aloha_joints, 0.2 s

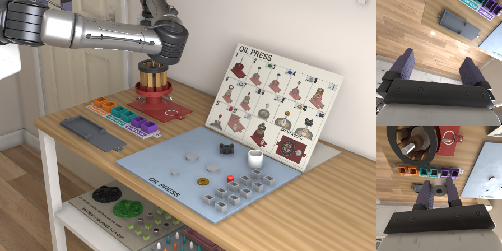R joints 69 44 -63 92 75 -102 48, 570 -275 258, 0 0 -100, -9 -100 0, 28. L joints 98 13 -81 113 101 -97 94, 378 -30 387, 0 0 -100, -12 -99 0, 94. Torso joints 461. Base. Camera -989 -1202 837, 80 41 -44, 46 -89 1
[1.713, 0.235, -1.418, 1.969, 1.770, -1.691, 1.636, 1.00, 1.206, 0.760, -1.098, 1.605, 1.311, -1.788, 0.844, 0.30, 0.461, 0.000, 0.000, 0.000]

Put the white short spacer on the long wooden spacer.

[1.713, 0.236, -1.418, 1.970, 1.770, -1.691, 1.637, 1.00, 1.255, 0.633, -1.120, 1.419, 1.275, -1.780, 0.726, 0.00, 0.461, 0.000, 0.000, 0.000]
